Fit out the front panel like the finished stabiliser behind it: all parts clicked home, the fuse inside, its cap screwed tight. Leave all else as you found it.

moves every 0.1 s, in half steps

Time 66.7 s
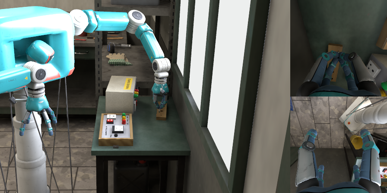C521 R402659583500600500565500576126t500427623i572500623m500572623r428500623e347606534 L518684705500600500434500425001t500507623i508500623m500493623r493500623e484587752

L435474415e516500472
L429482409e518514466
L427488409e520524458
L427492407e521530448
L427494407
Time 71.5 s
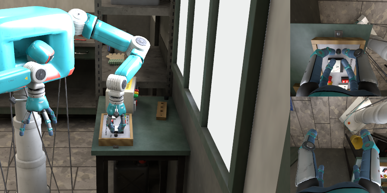C521 R402659583500600500565500576126t500427623i572500623m500572623r428500623e347606534 L469684640499600499434499425030t500523623i522500623m500479623r478500623e490610707

L545456545
L555466571500500496500
L557476591500500494500e505450588
L555484601
L553490603502500496500
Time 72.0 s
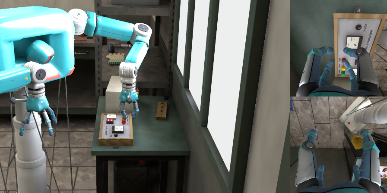C521 R402659583500600500565500576126t500427623i572500623m500572623r428500623e347606534 L482677658503600499434501425037t500525623i526500623m500475623r475500623e492597728

L551494603502500494500
L549494603500500494500
L549496605500500494500
L547498607500500494500
L545500607502500494500
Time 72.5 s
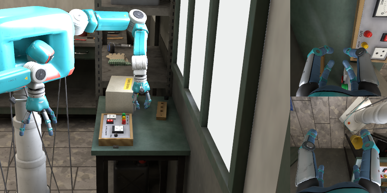C521 R402659583500600500565500576126t500427623i572500623m500572623r428500623e347606534 L497676689508600500434505425037t500525623i526500623m500475623r475500623e485585751

L545502605
L545502607500500496500
L543502608500500494500
L541504608502500494500
L541506610502500494500
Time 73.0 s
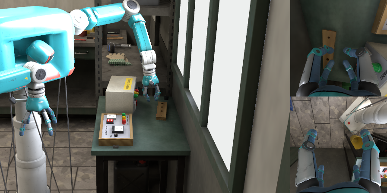C521 R402659583500600500565500576126t500427623i572500623m500572623r428500623e347606534 L509677716512599500435509425037t500525623i526500623m500475623r475500623e476574763

L541508610500500494500
L541508608500500494500
L539508610
L537510610502500496500
L535512610502502494500
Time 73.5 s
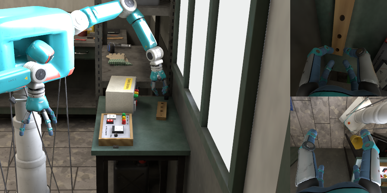C521 R402659583500600500565500576126t500427623i572500623m500572623r428500623e347606534 L522681749517598501435512425037t500525623i526500623m500475623r475500623e471571767

L531514608500502494500
L527516602500500494500
L523516592500500494500
L513512568
L504510542
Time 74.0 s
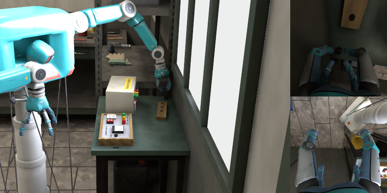C521 R402659583500600500565500576126t500427623i572500623m500572623r428500623e347606534 L529685773522598501436515425037t500525623i526500623m500475623r475500623e471577768

L500504518
L498500504
hold
hold
hold
L504514504e508514492
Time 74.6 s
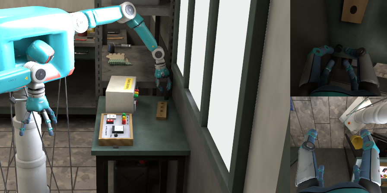C521 R402659583500600500565500576126t500427623i572500623m500572623r428500623e347606534 L529686777522598501436515425037t500525623i526500623m500475623r475500623e471579769

L510532506
L512538504
L506540504
L504532502502500498500
L504524500t500496500i497500500m500504500r504500500
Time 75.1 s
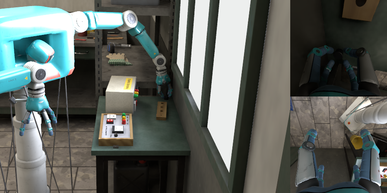C521 R402659583500600500565500576126t500427623i572500623m500572623r428500623e347606534 L531697778523597502436516425037t500525623i526500623m500475623r475500623e473589766

L504512500t500489500i489500500m500511500r511500500
Lt500493500i493500500m500507500r507500500
Lt500491496i487500495m500513494r513500494
Lt500482489i474500484m500527483r526500483
Lt500474482i465500474m500536472r535500473
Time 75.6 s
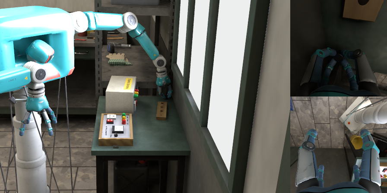C521 R402659583500600500565500576126t500427623i572500623m500572623r428500623e347606534 L532698778523597502436516425019t500516622i517500621m500483622r484500621e473591766

L498494500
L494474496498498500500t500478486i470500479m500532477r531500478
L488450488498494502500t500481489i473500483m500529481r528500482
L478438468496480504500
L465438444492464504500
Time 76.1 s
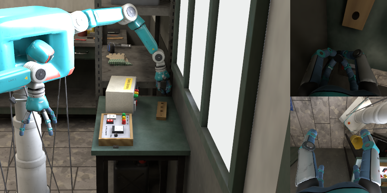C521 R402659583500600500565500576126t500427623i572500623m500572623r428500623e347606534 L528688773521598502444513418019t500516622i516500621m500483622r484500621e473580767

L461446430490454506500
L459456422488448506500
L461466420490446506500
L461472418490446508500
L463474416490444508500
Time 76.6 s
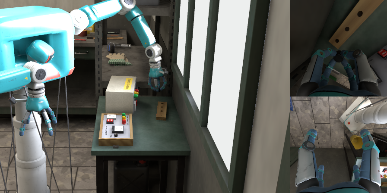C521 R402659583500600500565500576126t500427623i572500623m500572623r428500623e347606534 L517678751514599501488503401019t500516622i516500621m500483622r484500621e470567767

L463476416492444508500
L465480416492444508500
L465482416494444508500
L463484416494444508500
L465484414494442506500
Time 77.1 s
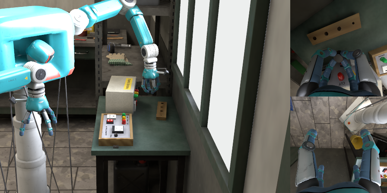C521 R402659583500600500565500576126t500427623i572500623m500572623r428500623e347606534 L508673730507600501535498406019t500516622i516500621m500483622r484500621e471566766

L465486416496442508500
L465488416498444508500
L463490414498444508500
L465490414498442508500
L465490416500442508500
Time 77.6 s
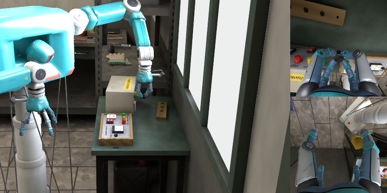C521 R402659583500600500565500576126t500427623i572500623m500572623r428500623e347606534 L497670704498600500581501442019t500516622i516500621m500483622r484500621e478572760

L465490414500442508500e534532458
L465492414502444508500e535530452
L465494414502444508500
L465494414502442508500
L465496416504442508500
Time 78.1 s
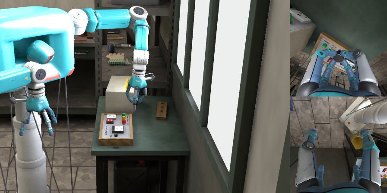C521 R402659583500600500565500576126t500427623i572500623m500572623r428500623e347606534 L487669680491600500599509492019t500516622i516500621m500483622r484500621e487582747

L465498416506444508500
L465496414506444508500
L465498416506444508500
L465500416508444508500e517530424
L463502416508444510500e513526420
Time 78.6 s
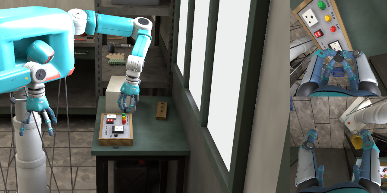C521 R402659583500600500565500576126t500427623i572500623m500572623r428500623e347606534 L478669656483598500588516544019t500516622i516500621m500483622r484500621e493592727

L465504416508444508500e507530422
L467508426508450506500
L471514440508460506500
L478530464504476504500
L482546486502490502500
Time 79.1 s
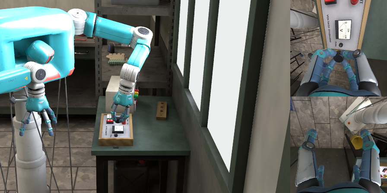C521 R402659583500600500565500576126t500427623i572500623m500572623r428500623e347606534 L470675640477597499566516573019t500516622i516500621m500483622r484500621e494600710

L486546498
L490536502
L494518502
hold
hold
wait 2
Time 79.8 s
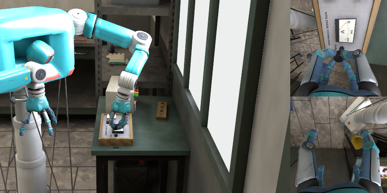C521 R402659583500600500565500576126t500427623i572500623m500572623r428500623e347606534 L468682640477597499566516573019t500516622i516500621m500483622r484500621e492605708

L500502502500520498500
L500508502500538498500
L498518502500536500500
L498524502500524500500
L500526502500512500500
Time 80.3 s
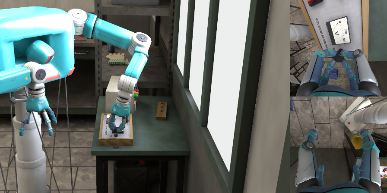C521 R402659583500600500565500576126t500427623i572500623m500572623r428500623e347606534 L469686641478598504582516556019t500516622i516500621m500483622r484500621e491607705

L498524502500510500500
L498514500500530500500
L500502500500558498500
L500498498500584498500t500479486i471500479m499531478r530500480
L500500498500602500500t500480487i472500480m499530479r529500481
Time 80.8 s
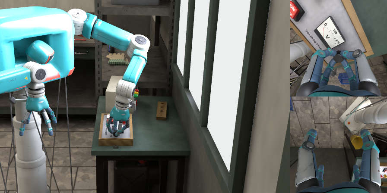C521 R402659583500600500565500576126t500427623i572500623m500572623r428500623e347606534 L468689641483598513597515517019t500515622i516500621m500483622r484500621e490608699

L498498498500608500500t500479486i471500479m499531478r530500480
L498498500500610500500t500477484i468500475m499535474r533500476
L498498500502610500500t500478485i469500476m499534475r532500477e496482462
L496498500502610500500t500481488i473500481m499530480r528500482
L496498500500608500500m499530480
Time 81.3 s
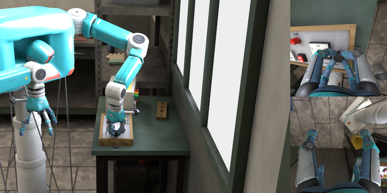C521 R402659583500600500565500576126t500427623i572500623m500572623r428500623e347606534 L469689640502598522564516424018t500515621i516500621m500483622r484500621e489604689

L496498502500608500500t500478485i469500477m499533476r531500478
L496498502500608500500t500481488i473500481m499530480r528500482
L496498502502608500500m499530480e504474490
L496498502502610500500t500480487i471500479m499531478r530500480
L498498502500610500500t500481488i473500481m499530480r528500482
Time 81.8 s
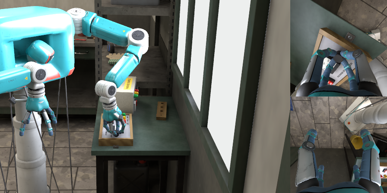C521 R402659583500600500565500576126t500427623i572500623m500572623r428500623e347606534 L468689640520597509467516407019t500515621i516500621m500483622r484500621e490597686

L498498504500608500500m499530480
L500498504500608500500m499530480e508464506
L500498504502608500500t500479487i471500479m499531478r530500480
L500498504502608500500t500477484i468500475m499535474r533500476
L502498504500608500500t500474482i465500471m499537470r536500472e504460502
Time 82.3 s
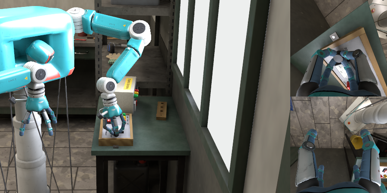C521 R402659583500600500565500576126t500427623i572500623m500572623r428500623e347606534 L468690641518598488403515481018t500515621i516500621m500483622r484500621e492588689

L502498504500608500500t500475482i466500472m499537471r535500473
L502498502502610500500i465500471m499537470r536500472
L502498502500610500500t500474481i464500469m499538468r537500470e490448468
L504498502500608500500m499538468e481446452
L504498500500602498500m499538468e475454444
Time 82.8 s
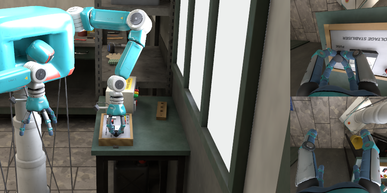C521 R402659583500600500565500576126t500427623i572500623m500572623r428500623e347606534 L468690641498598478435515574018t500515621i516500621m500483622r484500621e490574682

L504496500500574498500m499538468e480472458
L502496500500544500500m499538468e484484470
L502498500500530500500m499538468e488488478
L502496498500528500500m499538468
L502496498500528500500m499538468e486490476
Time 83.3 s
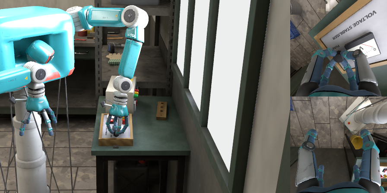C521 R402659583500600500565500576126t500427623i572500623m500572623r428500623e347606534 L468690641488597481477515596018t500515621i516500621m500483622r484500621e485569672

L502498500500526498500i464499469m499538468r537499470e494498490
L502498498500524498500i464499469m499538468r537499470e498502496
L502496498500514500500i464499469m499538468r537499470e500502500
Li464499469m499538468r537499470
Li464499469m499538468r537499470
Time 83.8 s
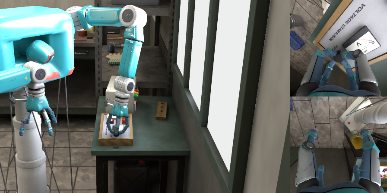C521 R402659583500600500565500576126t500427623i572500623m500572623r428500623e347606534 L468690641485598484494516599018t500515621i516500621m500483622r484500621e485568671

Li464499469m499538468r537499470
Lt500480487i472499480m499530479r528499481
Lt500494497i490500496m500510496r509500496e506504510
L500496500t500501500i501500500m500499500r499500500
Lt500502500i502500500m500498500r498500500
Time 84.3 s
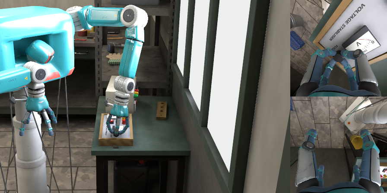C521 R402659583500600500565500576126t500427623i572500623m500572623r428500623e347606534 L468690641485597483494516599022t500517622i518500622m500481622r483500622e485569672

L500498500t500503500i502500500m500497500r497500500
Lt500503500i503500500m500497500r496500500
Lt500503500m500497500r497500500
Li502500499
Lr498500500
hold
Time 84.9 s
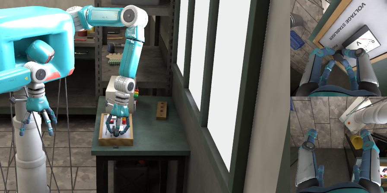C521 R402659583500600500565500576126t500427623i572500623m500572623r428500623e347606534 L468690641485598483493516599029t500521622i522500622m500478622r479500622e485569672

L496496502506500496500t500501500r499500500e500500500
L492494500522496482500e490502482
L490492496532490474500e488510476
L494492496522478482500t500502500e504520502
L496496500508460494500t500502501i502500502m500498501r498500501e522530534
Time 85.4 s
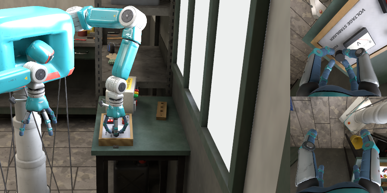C521 R401659583500600500565500576126t500427623i572500623m500572623r428500623e347606534 L467689641499600500486500599030t500522622i522500621m500478622r478500622e485571671

L500498504500428498500t500502501e537548566
L500498504498402500500i501500501e533550564
L500496502500392500500t500501500i501500500m500499500
L498496498500390500500t500501500m500499500r499500500
L498500500498390500500
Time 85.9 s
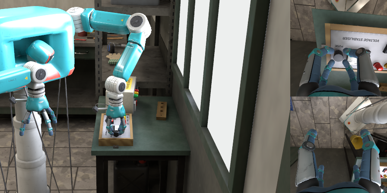C521 R402659583500600500565500576126t500427623i572500623m500572623r428500623e347606534 L467689641500600501415500552034t500524622i524500623m500476623r476500623e491581683

L500498502498390500500r499500500
L498498502500390500500t500501500e504516514
L498498502500390500500
L498498500500390500500
L498496500498390498500
